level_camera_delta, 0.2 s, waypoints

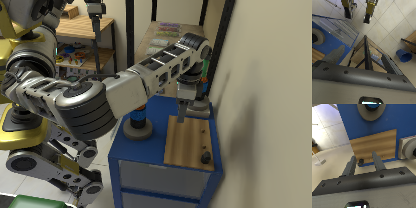R 102 389 461, 0 100 0, 13 0 99, 47. L -229 289 827, 0 100 0, -34 0 94, 110. Base. Camera 558, 4 61 79, 100 -6 0

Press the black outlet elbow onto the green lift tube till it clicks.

R595580445500504499500 L500500500 B500500500
